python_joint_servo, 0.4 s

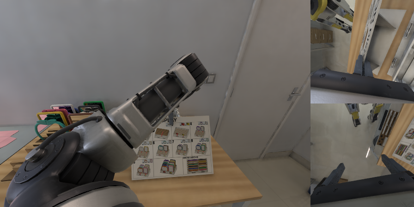R joints 127 37 -90 113 -54 98 -102, 323 -109 404, 0 0 -100, 0 100 0, 110. L joints 113 4 123 70 53 99 89, 421 400 241, -26 -43 -87, 44 74 -50, 3. Torso joints 476. Base. Head 55 25. Camera 93 76 562, 52 74 -42, 82 -57 0
right.servo_j([2.215, 0.642, -1.577, 1.965, -0.944, 1.711, -1.773])
right.gripper.move(0.110)
left.servo_j([1.977, 0.073, 2.154, 1.226, 0.926, 1.719, 1.553])
left.gripper.move(0.003)
torso.move(0.476)
base.move(0.000, 0.000, 0.000)
head.move(0.961, 0.436)

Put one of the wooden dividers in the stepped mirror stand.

left.servo_j([1.987, 0.066, 2.149, 1.236, 0.923, 1.727, 1.550])
left.gripper.move(0.000)
